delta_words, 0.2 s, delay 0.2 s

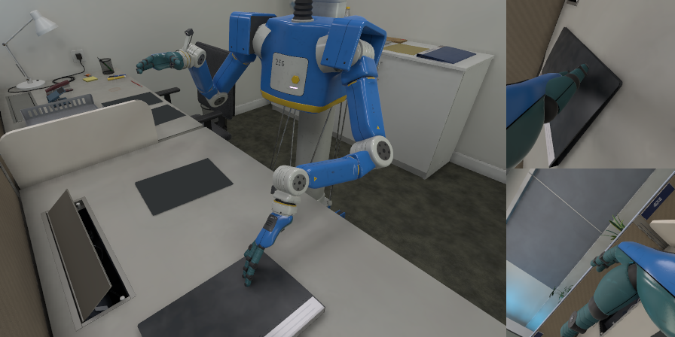R -296 259 953, 18 -7 -98, -98 5 -18, 96, tips 15 -12 123, 21 106 124, 4 106 125. L 50 658 524, 28 94 -18, 77 -10 63, 27, tips 55 -104 75, 26 -140 100, 3 -151 104. Camera 669, -1 57 82, 100 2 0

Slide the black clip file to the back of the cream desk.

R left 1 down 1 near 3 tipaway 0 L left 42 down 8 near 55 tipaway 2 tipright 2 close 2t500500500i502499499m503504504
